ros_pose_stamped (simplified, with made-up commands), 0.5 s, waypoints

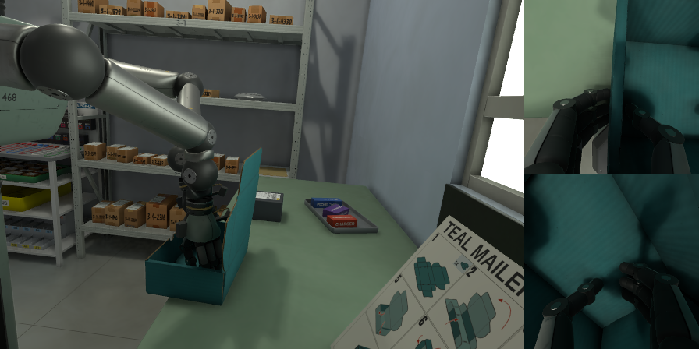R 556 -47 819, 2 0 -100, 80 -60 2, 23, tips 0 -21 143, 23 20 146, 0 19 145, -23 21 145. L 533 125 825, 36 -5 -93, -8 -100 2, 21, tips 0 29 145, 23 -10 144, 0 -9 143, -23 -9 146. Base. Camera 737 -711 1218, -7 97 -23, 99 9 7
right_pose: {position: {x: 0.5564, y: -0.0470, z: 0.8190}, orientation: {x: 0.894, y: 0.449, z: 0.008, w: 0.006}}
right_gripper: {position: 0.0227}
right_thumb: {thumb_x: 0.0000, thumb_y: -0.0213, thumb_z: 0.1428}
right_index: {index_x: 0.0230, index_y: 0.0202, index_z: 0.1456}
right_middle: {middle_x: 0.0000, middle_y: 0.0191, middle_z: 0.1453}
right_ring: {ring_x: -0.0230, ring_y: 0.0212, ring_z: 0.1452}
left_pose: {position: {x: 0.5327, y: 0.1251, z: 0.8254}, orientation: {x: 0.982, y: -0.039, z: 0.184, w: 0.016}}
left_gripper: {position: 0.0207}
left_thumb: {thumb_x: 0.0000, thumb_y: 0.0290, thumb_z: 0.1445}
left_index: {index_x: 0.0230, index_y: -0.0097, index_z: 0.1438}
left_middle: {middle_x: 0.0000, middle_y: -0.0094, middle_z: 0.1432}
left_ring: {ring_x: -0.0230, ring_y: -0.0090, ring_z: 0.1465}
base: {forward: 0.0000, left: 0.0000, turn_left: 0.000}

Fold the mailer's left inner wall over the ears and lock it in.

right_pose: {position: {x: 0.5561, y: -0.0484, z: 0.8055}, orientation: {x: 0.894, y: 0.447, z: 0.009, w: 0.007}}
right_gripper: {position: 0.0255}
right_thumb: {thumb_x: 0.0000, thumb_y: -0.0208, thumb_z: 0.1438}
right_index: {index_x: 0.0230, index_y: 0.0213, index_z: 0.1466}
right_middle: {middle_x: 0.0000, middle_y: 0.0212, middle_z: 0.1463}
right_ring: {ring_x: -0.0230, ring_y: 0.0223, ring_z: 0.1462}
left_pose: {position: {x: 0.5326, y: 0.1197, z: 0.8198}, orientation: {x: 0.983, y: -0.033, z: 0.182, w: -0.017}}
left_gripper: {position: 0.0044}
left_thumb: {thumb_x: 0.0000, thumb_y: 0.0262, thumb_z: 0.1445}
left_index: {index_x: 0.0230, index_y: -0.0066, index_z: 0.1418}
left_middle: {middle_x: 0.0000, middle_y: -0.0063, middle_z: 0.1412}
left_ring: {ring_x: -0.0230, ring_y: -0.0040, ring_z: 0.1437}
base: {forward: 0.0000, left: -0.0003, turn_left: -0.001}
